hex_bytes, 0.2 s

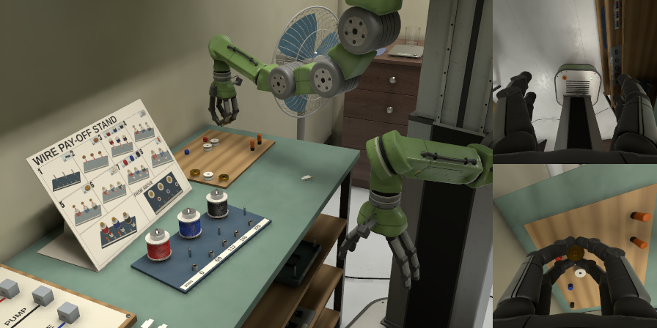R -96 667 1673, -1 100 0, 75 1 -66, 0, tips 19 -6 146, 18 9 146, -18 7 146, -18 -7 146. L 256 677 872, 0 100 0, -74 0 67, 126, tips 18 74 147, 18 -74 147, -18 -74 147, -18 74 147. Base. Camera 748, -1 45 89, 100 3 0

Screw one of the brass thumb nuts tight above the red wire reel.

6178F275C7FE7F677EFFF8008008008008008008008008008008008008017FC801800800800000800800800800800800800800800800800800800800800
